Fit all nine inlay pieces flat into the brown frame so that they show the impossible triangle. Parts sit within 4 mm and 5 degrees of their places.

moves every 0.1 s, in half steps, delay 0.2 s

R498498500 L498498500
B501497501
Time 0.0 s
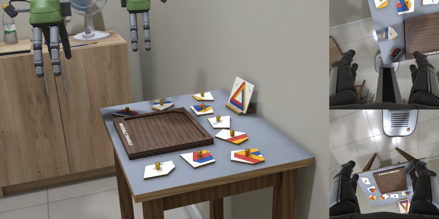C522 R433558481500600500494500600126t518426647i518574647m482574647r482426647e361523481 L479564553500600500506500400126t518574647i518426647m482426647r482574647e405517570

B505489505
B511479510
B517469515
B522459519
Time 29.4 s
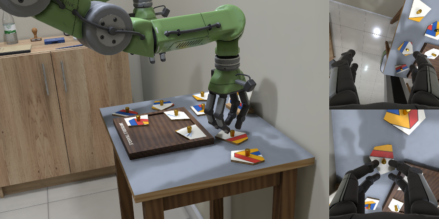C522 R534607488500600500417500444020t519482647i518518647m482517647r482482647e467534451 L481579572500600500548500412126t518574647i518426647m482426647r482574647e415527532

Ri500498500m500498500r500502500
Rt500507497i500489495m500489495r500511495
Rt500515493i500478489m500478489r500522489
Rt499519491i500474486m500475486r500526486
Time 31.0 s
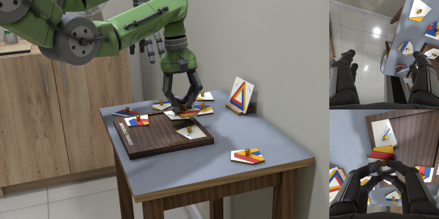C522 R504598508508600496401507486006t518489646i518510646m482506644r482495644e450539452 L481579572500600500548500412126t518574647i518426647m482426647r482574647e416527532

R445520532502524496500i500485493m500489495r500511494
R469518515500512498500t500510496i500486494m500490496r500510495
R490510504500504500500m500491496
R498506498t500509496i500487495r500509496
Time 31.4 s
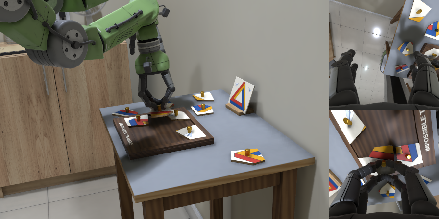C522 R491601516511599494401511507006t519488646i518511646m482506644r482495644e443542455 L481579572500600500548500412126t518574647i518426647m482426647r482574647e416527532

Rm500491496
Rt500508496i499488495m500492496r500508496
Rm500493497r500507497
Ri499489496
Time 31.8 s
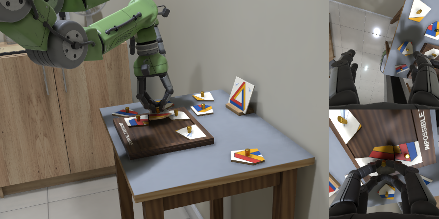C522 R490603517511599493401511509006t519488646i518511646m482506644r482495644e443542455 L482579572500600500548500412126t518574647i518426647m482426647r482574647e416527532

Ri499488495m500492496r500508496
Rt500510496i499486494m500490495r500510495
hold
Rt500511496i499485493m500489495r500511495
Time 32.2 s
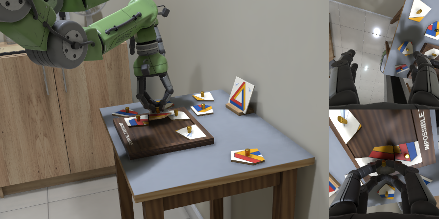C522 R489603517511599494401511509006t519488646i518511646m482506644r482494644e443542455 L481579572500600500548500412126t518574647i518426647m482426647r482574647e416527532

R498506498502496500500t500510496i499485493
R496514496502492500500i499485494m500490496r500510495
R492512498502494500500t500509496i499487494m500492496r500509496
R488504500t500508497i499488495m500493497r500507497
R490500502t500507497i499489496m500494497r500506497
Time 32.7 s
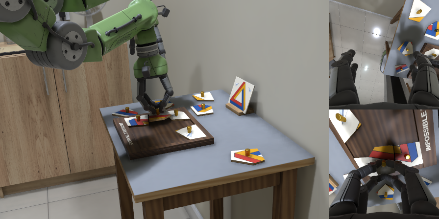C522 R489604517511599495401511506006t519489646i518511646m482506644r482495644e442543454 L481579572500600500548500412126t518574647i518426647m482426647r482574647e416527532

R496500502i499490496
R498504500502500506500t500507497i499492497m500495498r500505498
R500506498506500510500i499492497
R502506496507500514500i499492497
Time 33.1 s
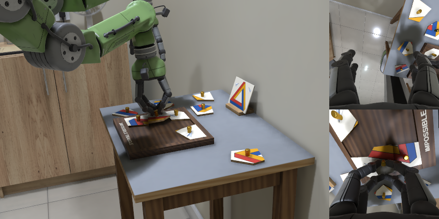C522 R488605517511599495401511506007t519488646i518510646m482506644r482494644e442543454 L481579572500600500548500412126t518574647i518426647m482426647r482574647e416527532

R502506496509500516500
hold
hold
hold
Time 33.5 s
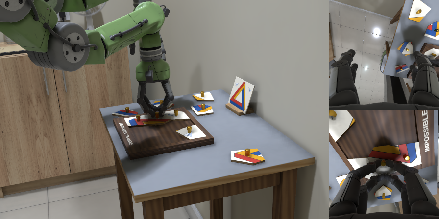C522 R489606517501600500400501506007t519487646i518510646m482506644r482494645e444543454 L481579572500600500548500412126t518574647i518426647m482426647r482574647e416527532

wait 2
Rt500504499i500496499m500497499r500503499
R498498498t500501500i500499500m500499500r500501500
Rt500499500i500501500m500501500r500499500
Rt500499500i500502500m500502500r500498500
Rt500498500i500502500m500502500r500498500
Rt500497500i500503500m500503500r500497500
Rt500495500i500505500m500507501r500493501
Rt499497499m500507501r500492501
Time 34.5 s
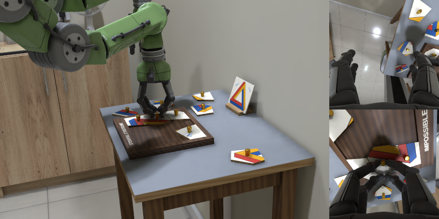C522 R489606517500600501400500506011t519485647i518512646m482508645r482492645e444543453 L481579572500600500548500412126t518574647i518426647m482426647r482574647e416527532

Rt499500499m500506501r500493501
R500496498i500502500m500504501
R498486498t500501500
R502476494500496500500
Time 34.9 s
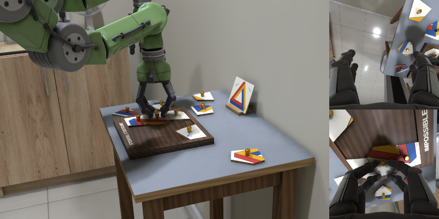C522 R489606517500600501400500506020t518481646i518517647m482515646r482484646e444543453 L481579572500600500548500412126t518574647i518426647m482426647r482574647e416527532

R513468482500486500500
R527468463500474500500
R548478440500456500500
R565490417500440500500
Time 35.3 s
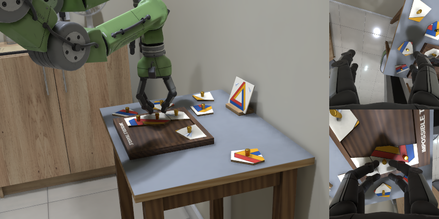C522 R489603516500600501400500503020t518482646i518518647m482517647r482483646e444542453 L481579572500600500548500412126t518574647i518426647m482426647r482574647e416527532

R576496405500430500500
R580498399500424498500
R582500397498424498500
R582500395498424498500
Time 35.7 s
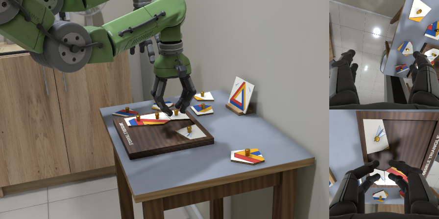C522 R503599500499600501408500461020t518482646i518518647m482517647r482483646e447541447 L481579572500600500548499412126t518574647i518426647m482426647r482574647e416527532

R582500395498424498500
R582500397498426498500
R576502405498432498500
R565504419498442498500
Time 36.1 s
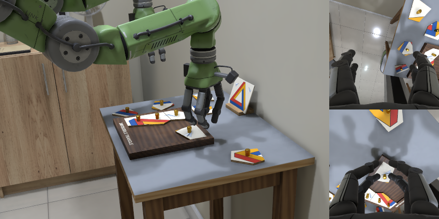C522 R521599478499600501443500418020t518482646i518518647m482517647r482483646e453539441 L481579572500600500548499412126t518574647i518426647m482426647r482574647e416527532

R546510442498458498500
R527516465500474498500
R511514484
R502506496
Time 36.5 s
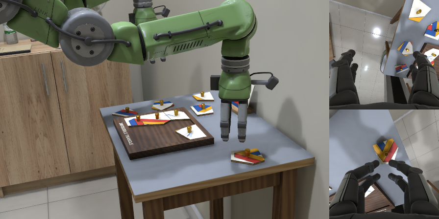C522 R534600462499600500478500402020t518482646i518518647m482517647r482483646e461535438 L482579571500600500548500412126t518574647i518426647m482426647r482574647e415527532

R498502500
R498500500
hold
hold
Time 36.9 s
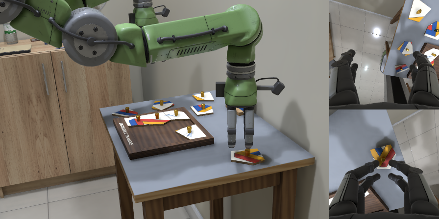C522 R537603459500600500486500401020t518482646i518518647m482517647r482483646e463536437 L481579572500600500548500412126t518574647i518426647m482426647r482574647e415527532

hold
R498510500
R498520500
R500524500
R500524500t500502500i500497500m500497500r500502500
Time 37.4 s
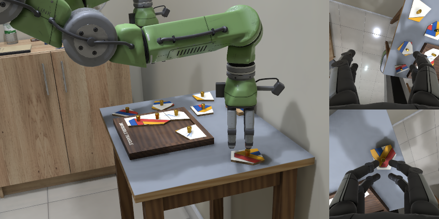C522 R537604459500600500486500401020t518482646i518518647m482517647r482483646e463536438 L481579571500600500548500412126t518574647i518426647m482426647r482574647e415527532

R500518500t500504500i500495500m500495500r500505500
R498508500500498498500t500504500i500495500m500495500
R498502500t500504500i500495500m500496500r500504500
Rt500503499i500495498m500495498r500505498
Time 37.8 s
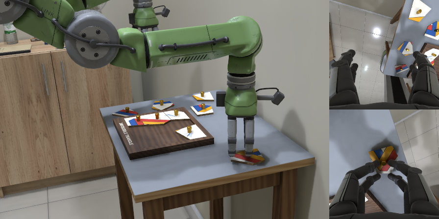C522 R537609459499600500486500401016t518484646i518516647m482515647r482484646e463537438 L481579572500600500548500412126t518574647i518426647m482426647r482574647e415527532

Rt500512495i500482492m500482492r500518492
Rt500520490i500472484m500472484r500527485
R498496500t500518491i500474486m500478488r500522488
R498480500500502500500i500475487r500520489
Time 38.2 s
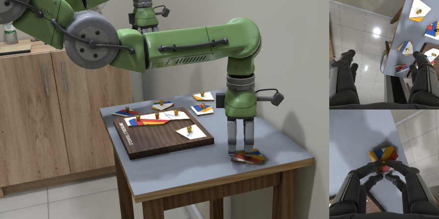C522 R537610459500600500487500401007t518488646i518511646m482507644r482493644e463537438 L481579572500600500548500412126t518574647i518426647m482426647r482574647e415527532

R496462502500504500500t500516492i500476488m500481490r500518490
R492448510498516500500i500477489m500482491r500518491
R483446521498532500500t500516493
R474460539498556500500
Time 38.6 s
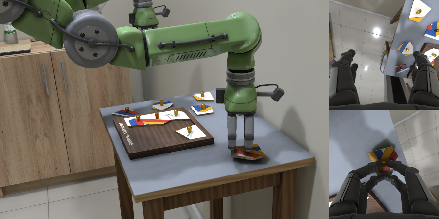C522 R537606459500600500485500401005t518489645i518510645m482505643r482495643e463536438 L482579572500600500548500412126t518574647i518426647m482426647r482574647e415527532

R466482553496576500500t500514493i500478489m500484491r500516491
R462496561496590500500t500513494i500481491m500486493r500514493
R461500565496598500500t500511495i500483492m500488494r500512494
R461500565496602498500t500510495i500485493m500490495r500510495
